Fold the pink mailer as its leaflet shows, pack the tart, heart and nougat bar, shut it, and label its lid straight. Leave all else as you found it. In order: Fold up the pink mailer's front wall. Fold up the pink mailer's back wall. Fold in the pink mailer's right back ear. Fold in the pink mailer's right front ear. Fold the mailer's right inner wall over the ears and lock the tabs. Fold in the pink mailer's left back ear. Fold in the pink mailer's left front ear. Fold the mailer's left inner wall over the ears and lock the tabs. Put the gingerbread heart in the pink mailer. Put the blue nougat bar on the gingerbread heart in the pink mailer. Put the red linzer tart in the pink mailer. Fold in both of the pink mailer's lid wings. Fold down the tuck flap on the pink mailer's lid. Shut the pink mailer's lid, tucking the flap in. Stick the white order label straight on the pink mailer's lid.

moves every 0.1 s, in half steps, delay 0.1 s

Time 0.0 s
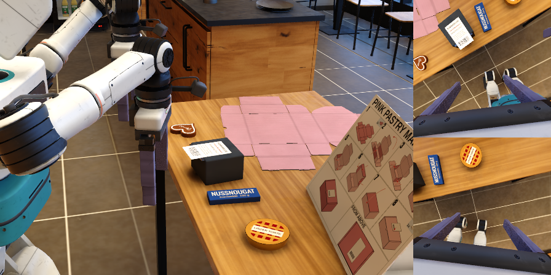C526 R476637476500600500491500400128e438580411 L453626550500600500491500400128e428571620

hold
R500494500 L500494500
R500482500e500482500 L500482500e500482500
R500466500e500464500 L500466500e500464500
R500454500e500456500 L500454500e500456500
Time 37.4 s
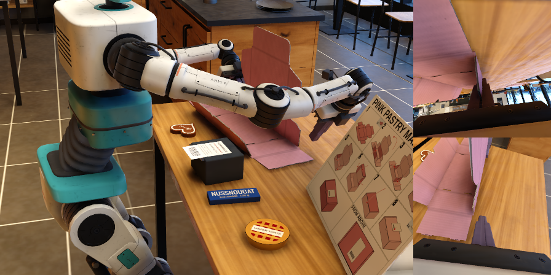C526 R580671607475581553590500543000e535616529 L541672673535552422591501541002e451637692

R477520542e498510510
R486512524
R495504509
hold
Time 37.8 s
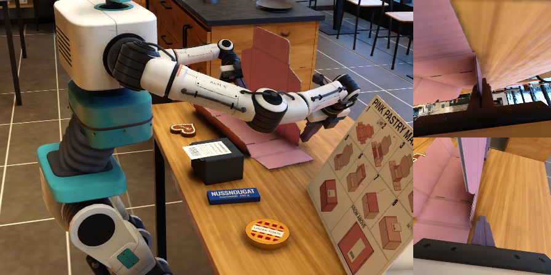C526 R576675614475581554591500542000e535618530 L541672673535552422591501541002e451637692

hold
hold
R486504496
R474506490501500502500
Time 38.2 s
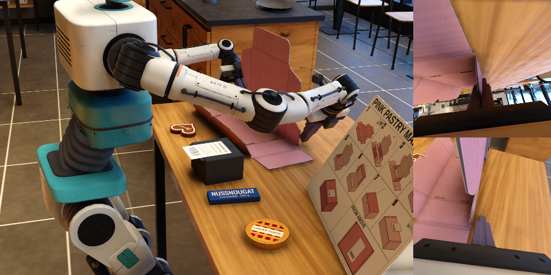C526 R576675614475581554591500542000e535618530 L541672673535552422591501541002e451637692

R470504486505502503500
R469500487508500504500
R463500486511500504500
R458500490515500506500
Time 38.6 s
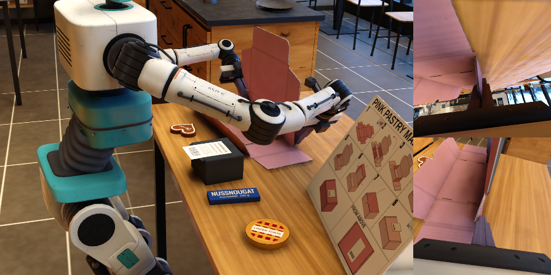C526 R569675611474578557591499541000e533621522 L541672673534552422591501541002e451637692

R453498497518498503500
R450498505520498499500
R450498518522498492500
R453498528524498485500e474520459
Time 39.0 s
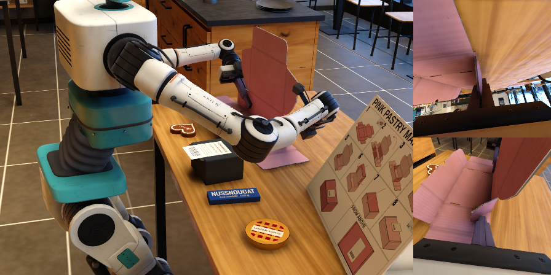C526 R558675611474569568591494541000e527626510 L541672672533552422592501540002e451636692

R461496537525496480500e477518469
R469496541521496478500
R480498548517498476500
R490498547514500476500
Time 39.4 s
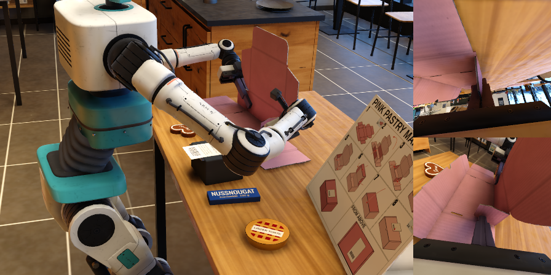C526 R550674621485559579586469540000e522632503 L541672673534552422592501540002e451637692

R497498544510500481500
R504498540507500486500
R508500535505500491500
R507500525
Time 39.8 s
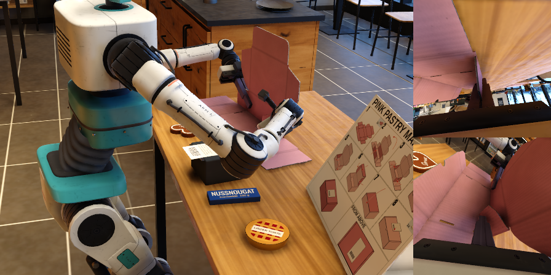C526 R550674630491555583582457537000e521635507 L541672673534552422591501541002e451637692

R502502496498500501500
R493502469497500505500
R495502455493500514500
R499504452491500520500
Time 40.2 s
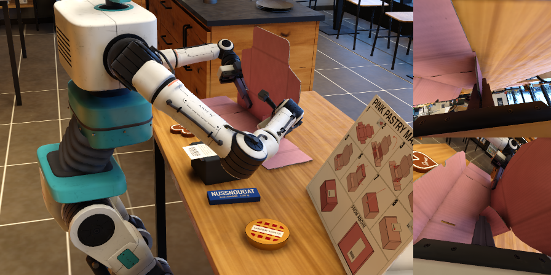C526 R550674626490557582583460538000e521634506 L541672673535552422591501541002e451637692

R507502455491500523500
R514502460488500523500
R515502467485502520500
R514500470486506517500
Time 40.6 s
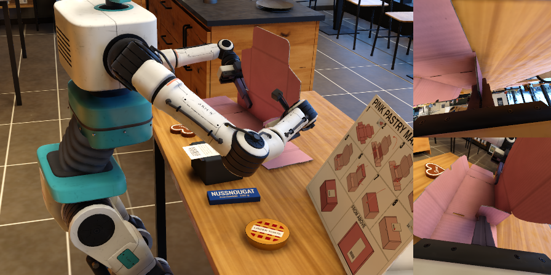C526 R551674617480561577589478541000e522631503 L541672673535552422591501541002e451637692

R508496462483516517500e505474481
R502488455480528519500e498464460
R494482448478538521500e491460448
R487482443476542522500e487458446
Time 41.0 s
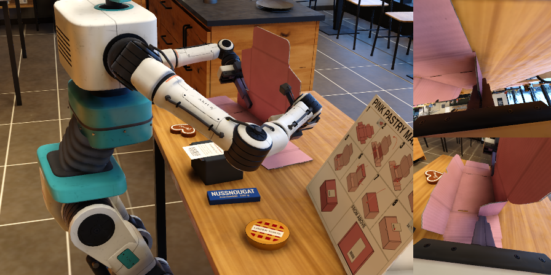C526 R553673608483568571596496527000e523626499 L541672673535552422591501541002e451637692

R484484446476546525500
R481488448475546526500
R478492451475546526500
R475498453475546526500
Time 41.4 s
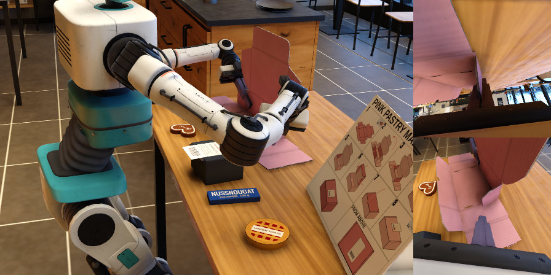C526 R549669596493579561598515491000e520617488 L541672673535552422591501541002e451637692

R471504459473546524500
R470508463473546524500
R468510464476546525500
R465510464476548525500
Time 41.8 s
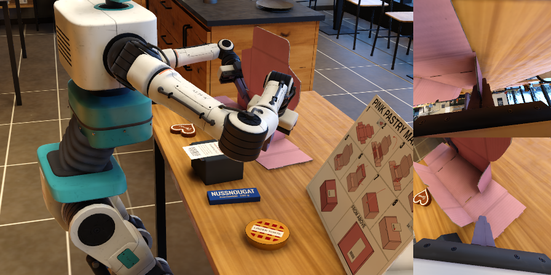C526 R542670586497589546584527453000e519613485 L541672673535552422591501541002e451637692

R453510474473548524500
R441512488475546526500
R436512501478542523500
R433514513480536519500
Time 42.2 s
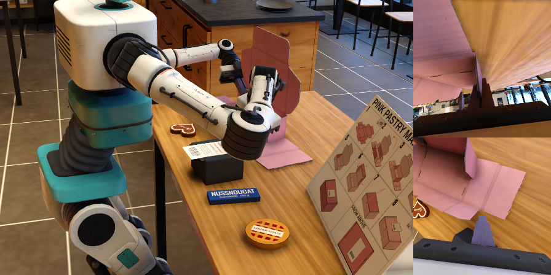C526 R531672582494595530556528422000e520613487 L541672673535552422591501541002e451637692

R448514532486524514500
R467514545492514509500e527520555
R490514544
R508512538
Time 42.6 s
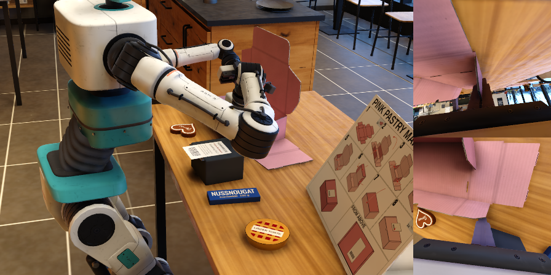C526 R521676589490597522541524412000e526618498 L541672673535552422591501541002e451637692

R523506522
R533502509
R537500504
R536500506
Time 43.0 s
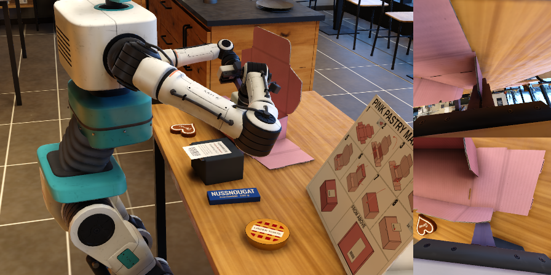C526 R526677593490597522541524412000e528620504 L542672673535552422591501542002e450637692

R537500511
R538500518
R538500528
R536500538
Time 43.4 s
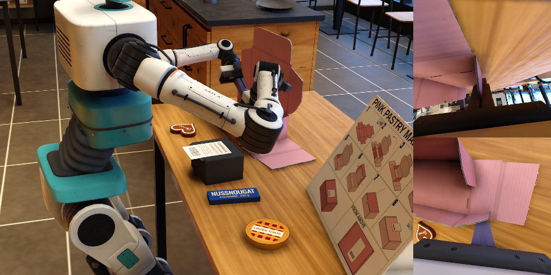C526 R535677596489597522541525412000e529619507 L542672673536552423591501542002e450638692

R528500547
R520502553
R510502556
R497500557
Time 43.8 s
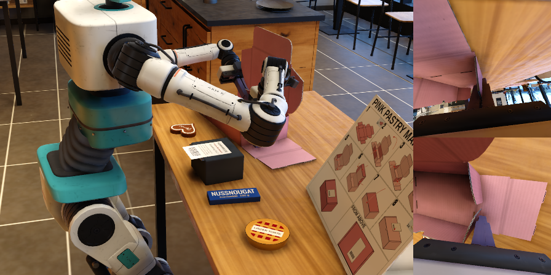C526 R540677607489597522541524412000e532620517 L542672673536552423591501542003e450638692

R483500552
R474500547
R471500537
R470500527e502498522
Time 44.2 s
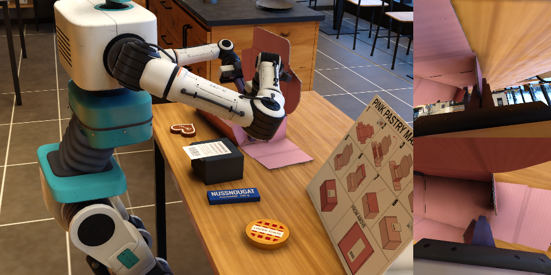C526 R536677618490597522541524412000e533621528 L542672673535552422591501541002e451637692

R470500520
R475500513
R500500500
R525500487
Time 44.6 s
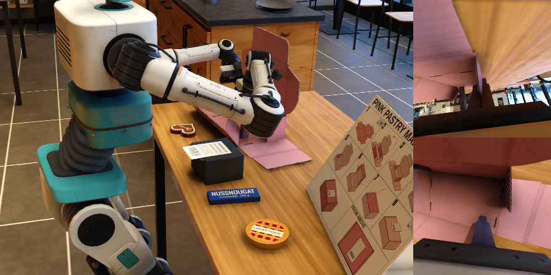C526 R531677621490597522541524412000e533621532 L541672673534552422591501541002e451637692

R537500472
R536502465
R528502464
R518500465
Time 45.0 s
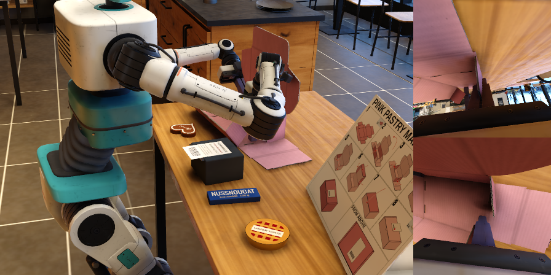C526 R538677615490597522541525412000e533621527 L541672673534552422591501541002e451637692

R512500467
R511498466
R516490463
R525484461
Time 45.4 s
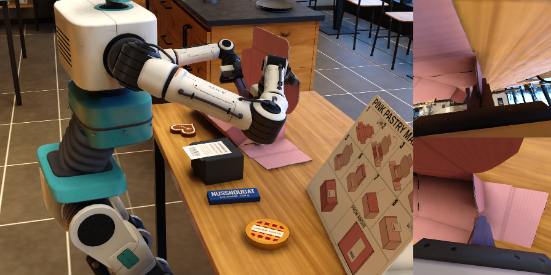C526 R541676607490597522541525412000e533620520 L541672673534552422591501541002e451637692

R531480465
R527480470
R517488483
hold
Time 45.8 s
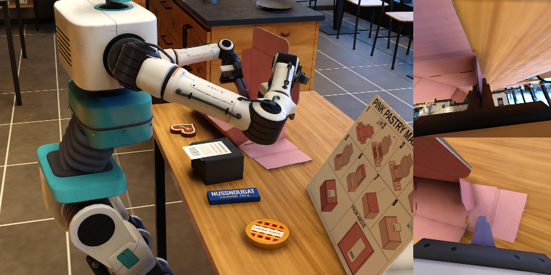C526 R547672600490597522541525412000e532617514 L541672673534552422591501541002e451637692

hold
R500500500
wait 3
R506494492504500502540
R515488480508502504540
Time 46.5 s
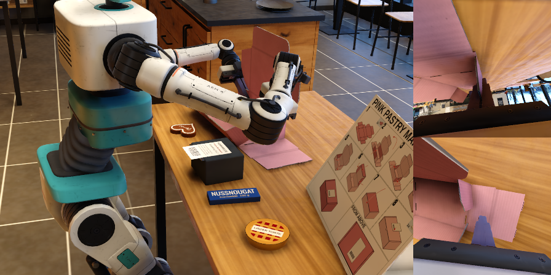C526 R547672600490597522541524412000e532617514 L541672673534552422591501541002e451637692

R525480467512502505540
R531472459516500507540
R533472458516500507540
R530476460516500507540
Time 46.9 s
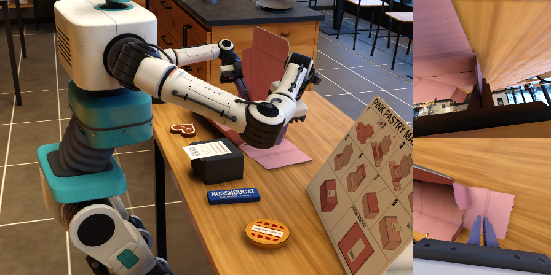C526 R552667593486594531539534414019e530616505 L541672673534552422591501541002e451637692

R523488468512500505540
R518504478508500504540e491494479
R510520490505500503521
R505530496
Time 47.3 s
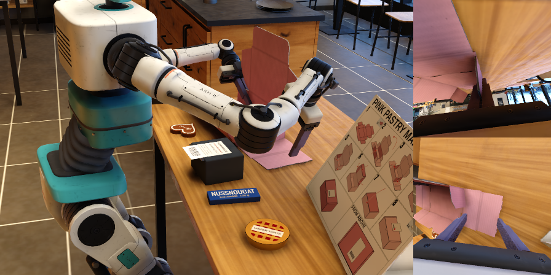C526 R557665586482590540537544418098e527614498 L541672673534552422591501541002e451637692

R500532500 L501502502498498501500
R498528501 L501498502495500504500
R498518504 L503496503489500509500
R499506506 L504494505486500511500
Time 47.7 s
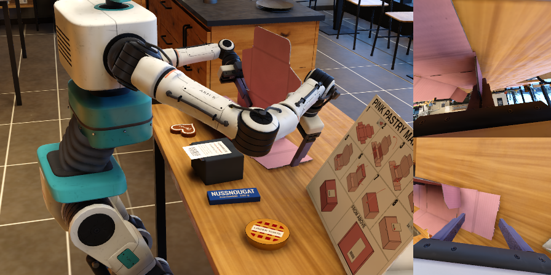C526 R558671585481589541537545419100e526617497 L541672673534552421591503541002e452636692

L504492505487500513500
R500500503 L503494503490500510500
R495498512
R489496524 L502498499497500500500
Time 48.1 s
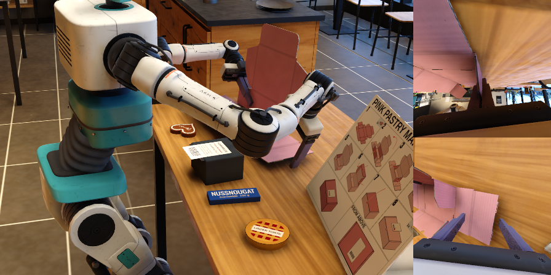C526 R558672586481589541537545419100e526617498 L542670674528547417590516540002e459629691

R487486529499500498500
R487474526496500498500 L500500500
R486462521495492494500 L500502500502500499500
R479454522493480488500 L503504495503500500500
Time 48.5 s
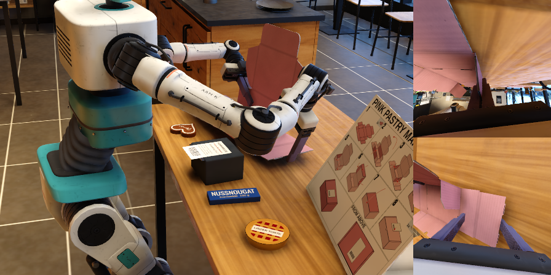C526 R556669591482590539537543418101e528617501 L542670674528548417590517540002e460628691

R468452521488464479500 L504506492503500500500
R460452520486446473500 L504506492503500500500
R456458515486436470500 L502508493
R456466513485432469500 L502508496500498500500
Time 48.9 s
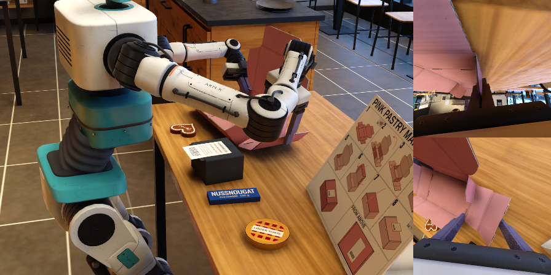C526 R549658595488596527563528427100e532612508 L542671674527552419590517540002e460628691

R458476509486430470500e515474531
R458482506486430473500e513474528 L502506499502498499500
R458486506487430472500 L502508499503498495500
R460492504489432468500 L502508499504496489500
